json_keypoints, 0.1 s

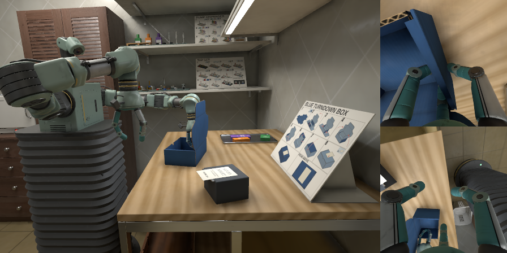R 406 -329 1048, 0 0 -100, -77 64 1, 97, tips 0 -50 147, 22 13 146, -81 47 140. L 613 90 876, 8 -5 -100, 1 100 -5, 6, tips 0 16 146, 10 -4 143, -3 -6 145. Base. Camera 636 -1050 1218, -5 98 -20, 100 4 -4
{"right": {"points": [407.0, -329.6, 1168.2, 451.4, -366.5, 1047.8, 361.5, -291.7, 1048.5], "thumb": [0.0, -50.1, 147.1], "index": [22.3, 12.8, 145.8], "middle": [-81.1, 46.9, 139.7]}, "left": {"points": [603.2, 95.8, 995.0, 613.5, 102.8, 874.9, 613.3, 76.9, 876.2], "thumb": [0.0, 15.9, 145.6], "index": [9.6, -4.5, 143.1], "middle": [-2.6, -6.0, 145.0]}, "base": [0.0, 0.0, 0.000]}

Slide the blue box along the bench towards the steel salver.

{"right": {"points": [404.8, -329.7, 1169.1, 446.1, -363.9, 1048.8, 362.6, -294.4, 1049.4], "thumb": [0.0, -46.1, 147.1], "index": [24.8, 14.1, 146.5], "middle": [-70.1, 39.9, 146.7]}, "left": {"points": [601.3, 96.1, 996.5, 611.7, 100.3, 876.6, 611.6, 79.8, 877.6], "thumb": [0.0, 8.0, 141.7], "index": [4.7, -2.1, 139.8], "middle": [4.4, 4.0, 139.0]}, "base": [1.8, -0.3, 0.000]}
